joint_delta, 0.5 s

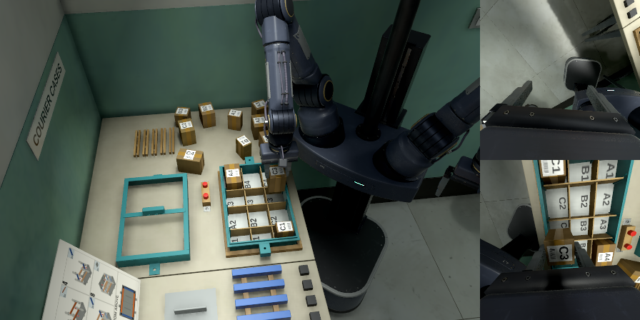R joints 0 18 13 125 -33 47 -2, 344 -169 153, -1 0 -100, 64 -77 0, 53. L joints -17 -14 -21 113 -26 80 1, 289 333 311, 0 0 -100, 0 -100 0, 110. Torso joints 578. Base. Camera 1108 196 1135, -56 -37 -74, -55 84 0

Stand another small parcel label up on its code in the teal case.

R490532488505473467533497 L500500500500500500499500 B500500500
